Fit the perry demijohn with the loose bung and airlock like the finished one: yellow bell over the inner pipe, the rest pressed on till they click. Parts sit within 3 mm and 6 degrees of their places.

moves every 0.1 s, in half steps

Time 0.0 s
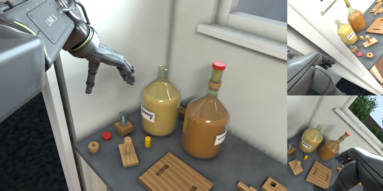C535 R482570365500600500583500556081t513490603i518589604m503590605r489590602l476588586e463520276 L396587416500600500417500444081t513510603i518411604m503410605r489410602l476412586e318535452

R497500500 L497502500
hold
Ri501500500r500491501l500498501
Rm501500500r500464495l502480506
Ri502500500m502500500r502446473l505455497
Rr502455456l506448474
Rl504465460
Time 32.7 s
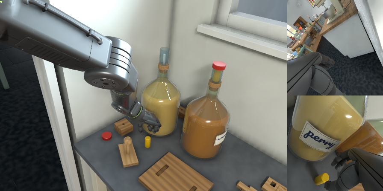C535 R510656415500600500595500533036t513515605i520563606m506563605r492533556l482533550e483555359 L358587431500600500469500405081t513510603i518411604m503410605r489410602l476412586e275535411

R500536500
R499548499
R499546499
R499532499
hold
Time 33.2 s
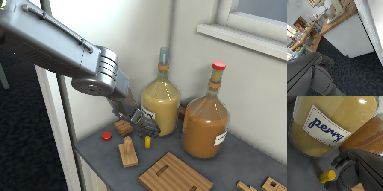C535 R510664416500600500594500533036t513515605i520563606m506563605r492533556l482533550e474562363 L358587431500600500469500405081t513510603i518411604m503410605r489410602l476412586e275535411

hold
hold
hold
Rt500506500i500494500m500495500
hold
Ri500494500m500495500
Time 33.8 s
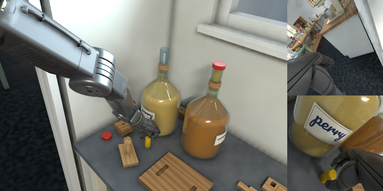C535 R510665416500600500595500533028t513519605i520559606m506560605r492533556l482533550e474562363 L358587431500600500469500405081t513510603i518411604m503410605r489410602l476412586e275535411

Rt500505500i500494500m500495500
Rt500505500i500494500m500495500
Rt500505500i500494500m500495500
Rt500505500i500493500m500495500
Rt500504499i499497499m500499499
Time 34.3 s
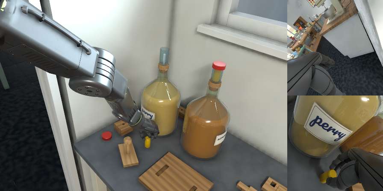C535 R510665416500600500595500533018t513523605i521552606m506554606r492533556l482533550e474562363 L358587431500600500469500405081t513510603i518411604m503410605r489410602l476412586e275535411

Rt501509497i499496498m500497498r500500499l500500499
Rt501514495i499495497m499496497r500500497l500500498
R500490500i499494498m499495498
R500468500i499493498m500494498l501500498
R500438500500496500500t501512497r500500498l501501498
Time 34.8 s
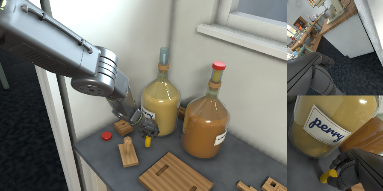C535 R510663416500600500594500533016t512525604i521553606m505554605r492533553l482533548e476561362 L358587431500600500469500405081t513510603i518411604m503410605r489410602l476412586e275535411

R501410499500492500500m500494498r500500498e589424462
R500390497499488501500r500500498l500500498e590412455
R500378497499486501500e581408452
R499374499500484503500r500500498l500500498e570408447
R499372499500484503500
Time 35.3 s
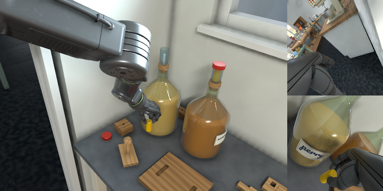C535 R510639416500600500591499541016t512525604i521552605m505554605r492533550l482533545e494543353 L358587431500600500469500405081t513510603i518411604m503410605r489410602l476412586e275535411

R499372499499484501500
R499372499500484500500t502512496i498493498r500501498l500501498
R500372500500484500500
R500372500499484501500
R500372503499484501500
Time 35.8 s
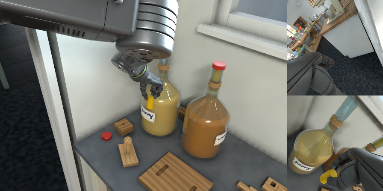C535 R510611416500600500586499551016t513525604i520552606m505554605r492534548l482534543e503527340 L358587431500600500469500405081t513510603i518411604m503410605r489410602l476412586e275535411

R502372507499484501500r499501499l500501500e516440455
R505374515500482500500
R511376526500482500500
R518382540499482501500
R524390557499482501500
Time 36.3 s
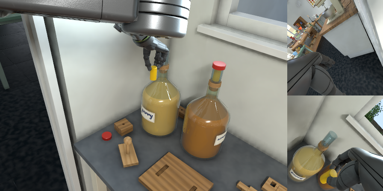C535 R512583420500600500579500562016t513525604i520552606m505554605r491535547l482535543e505517334 L358587431500600500469500405081t513510603i518411604m503410605r489410602l476412586e275535411

R529402572500480500500
R535414586500480500500
R540430593500482500500e491482570
R541444597500484500500e484486583
R535468586501488499500e483488579
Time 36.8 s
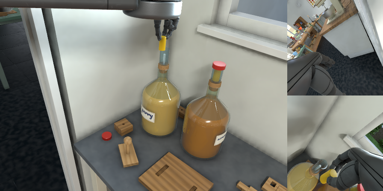C535 R520565438499600499569501572016t513525604i520552606m505554605r491535547l482535543e504513346 L358587431500600500469500405081t513510603i518411604m503410605r489410602l476412586e275535411

R524498563501492499500e483504560
R513516536501496499500e488510537
R506518514501498499500e494510516
R502514504e497504506
hold
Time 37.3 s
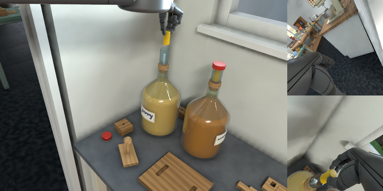C535 R524566447499600499566501575016t513525604i520552606m505554605r491535547l482535543e501514355 L358587431500600500469500405081t513510603i518411604m503410605r489410602l476412586e275535411

R499504499501500499500
Rt500512497r500501500
hold
hold
hold
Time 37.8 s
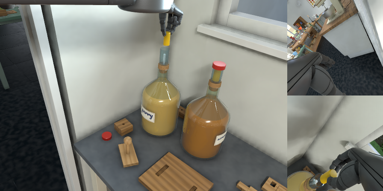C535 R524566447500600500566500575016t512525604i520552606m505554605r491536547l482535543e501514355 L358587431500600500469500405081t513510603i518411604m503410605r489410602l476412586e275535411

hold
R497500497
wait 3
R494514497503500500500
R490528499
R492538500
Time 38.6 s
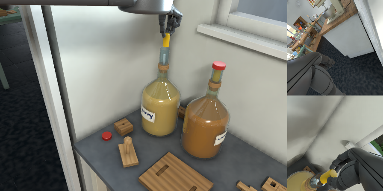C535 R523568447500600501566499575016t512525604i520552606m505554605r491536547l482535543e501514354 L358587431500600500469500405081t513510603i518411604m503410605r489410602l476412586e275535411

R494540500
R497540500
R499540499t502512497
R499534499501500499500
R499526499
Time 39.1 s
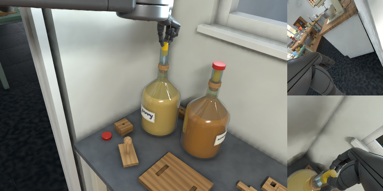C535 R523577447500600501566499575016t512525604i520552606m505554605r491536547l482535543e501518355 L358587431500600500469500405081t513510603i518411604m503410605r489410602l476412586e275535411

R497516497
hold
hold
hold
Rt502509498i499494498m500496499
Rt501503499i500498499m500499499
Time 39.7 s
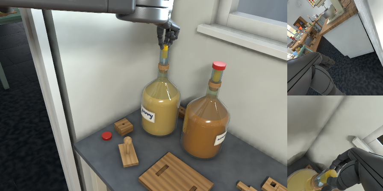C535 R523579447500600501566499575016t512524605i520552606m505554605r491536547l482535543e501519355 L358587431500600500469500405081t513510603i518411604m503410605r489410602l476412586e275535411

Rt500499500i500501500m500501500
Ri500502500m500502500
Rt500499500i500502500m500502500
Rt500498500i500502500m500503500
Rt500497500i500503500m500503500
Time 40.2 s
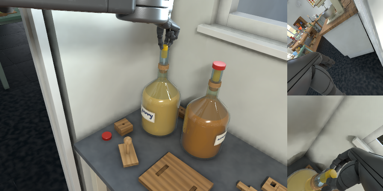C535 R523578447500600501566499575021t512522605i520555605m505556605r491536547l482535543e501519355 L358587431500600500469500405081t513510603i518411604m503410605r489410602l476412586e275535411

Ri500504500m500502500r500499501l500499501
R499502499t500499500r500499504l500500502
Rr500499503l500499503
R499498499t500498500i500502500m500502500r500499506l501498505
R499486499t500492500i500507500m500507500
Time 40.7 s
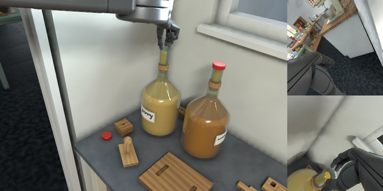C535 R523579447500600501566499575026t512520605i520559606m505559605r491534551l482534546e501519355 L358587431500600500469500405081t513510603i518411604m503410605r489410602l476412586e275535411

R499474499t500487500i500513500m500513500l500500502
R499476499t500488500r500500502l500500501
Rl500500501
Rm500503500
hold
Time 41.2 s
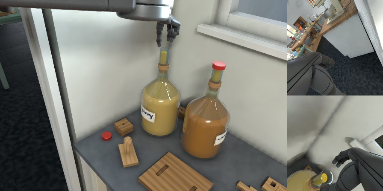C535 R523575447501600501566499575053t512507605i520571606m505572605r491534555l482533549e501517355 L358587431500600500469500405081t513510603i518411604m503410605r489410602l476412586e275535411

hold
Rt501500500i500501500
Rt514506501i500509499m500504501r500500501
Rt537526495i501523494m500516501r500500514l501498504
Rt546547481i502540483m499536496r497522541l498505524
Rt533561466i502538479m499544487r494565540l489535538
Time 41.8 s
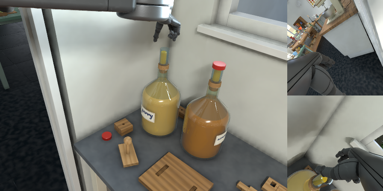C535 R523575447500600501566499575051t555536596i522602597m505597605r490539584l485534564e501517355 L358587431500600500469500405081t513510603i518411604m503410605r489410602l476412586e275535411

Rt503559461i501523485m499535484r494583515l480563522
Rt487540472r497566491l484562502
Rt488519486i500505495m499509492l496541486
Rt495504498i501500500m499498502r500509493l500513492
Rt496495508i502494506m500463516r501482511l502498501
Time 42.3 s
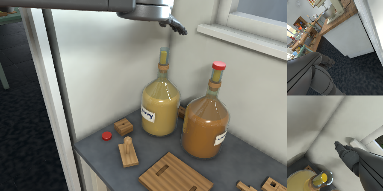C535 R523575447500600501566499575023t550585564i523618584m503622592r486618586l465600575e501517355 L358587431500600500469500405081t513510603i518411604m503410605r489410602l476412586e275535411

Rt491488514i502481515m501421502r504436510l506464513
Rt482483514i501478515m501416464r506415478l514436494
Rt482485511m500447448r505436454l514440470
Rt486491504i500490505m500484460r502474452l515467461
Ri500495502
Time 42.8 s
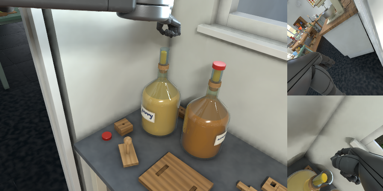C535 R523575447501600502566499575000t529566580i524594601m504534556r492531554l482531553e501517355 L358587431500600500469500405081t513510603i518411604m503410605r489410602l476412586e275535411

Rm500500496
R496500496499500501500l500500497
R486500482495500506500t500499499
R477500466489500509500l500500498
R471500449485500511500
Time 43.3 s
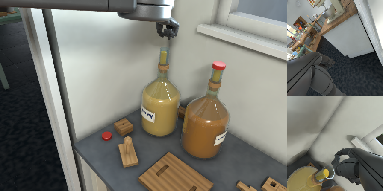C535 R520575444497600498566504575000t527565579i524592602m504534554r491531549l482531547e502517353 L358587431500600500469500405081t513510603i518411604m503410605r489410602l476412586e275535411

R468500444484498512500e511484470
R472508453486498512500l500500499
R479516470489500509500
R487524485l500501499
R491528495
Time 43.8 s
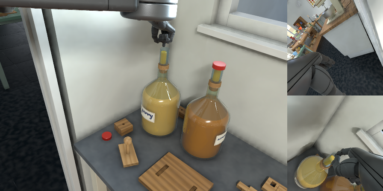C535 R516578436491599490565514575000t527565579i524592602m504534554r491531549l481531546e503516348 L358587431500600500469500405081t513510603i518411604m503410605r489410602l476412586e275535411

R492524500
R492516503
R493508502
hold
Ri500499501
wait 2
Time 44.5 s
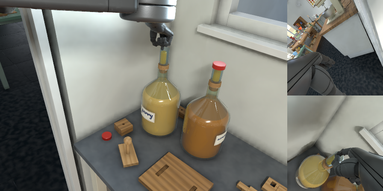C535 R515580436491599489565514575000t527565579i524592602m504534554r491531549l481532546e503517350 L358587431500600500469500405081t513510603i518411604m503410605r489410602l476412586e275535411

R499508499
R499512499i501500500
hold
hold
R499502499
R500502497
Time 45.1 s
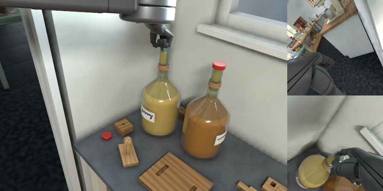C535 R515581436491599489565514575000t527565579i524592602m504534554r491531549l481532546e503517350 L358587431500600500469500405081t513510603i518411604m503410605r489410602l476412586e275535411

R503502497
R504502496
R504502496
R504502496
hold
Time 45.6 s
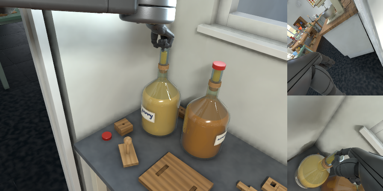C535 R516581436491599490565514575000t527565579i525592602m504534554r491531549l481532546e503517349 L358587431500600500469500405081t513510603i518411604m503410605r489410602l476412586e275535411

Ri499500500
hold
hold
R499486499i499500500
R499468499
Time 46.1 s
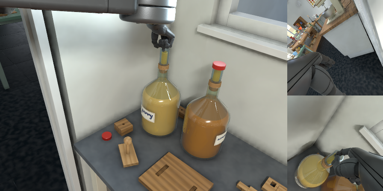C535 R516581436491599489565514575000t527565579i525592602m504534554r491531549l481532546e503517349 L358587431500600500469500405081t513510603i518411604m503410605r489410602l476412586e275535411

R499456499
R499456499
R499470499
hold
hold
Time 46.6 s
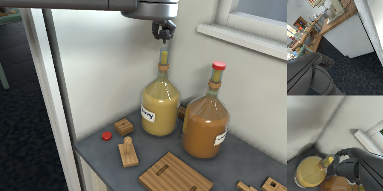C535 R516573436491599489565514575000t527565579i524592602m504534554r491531549l481532546e503515348 L358587431500600500469500405081t513510603i518411604m503410605r489410602l476412586e275535411

hold
hold
Rt500495507m500499504
Rt497475521i498499501m500500519r500501501
Rt492450527i497497502m500522545r500500501l501500501
Rt489435519i496497502m501550547r500501504
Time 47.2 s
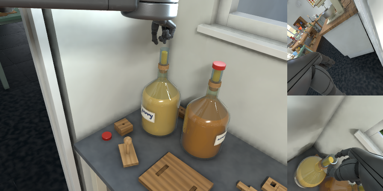C535 R516573436491599489565514575018t524535603i522591603m504539586r491532550l482532546e503515348 L358587431500600500469500405081t513510603i518411604m503410605r489410602l476412586e275535411

Rt488446506m501550532l501501503
Rt491466497l500501503
Rm500518499
Rm500509499r500501501
Rl501500501
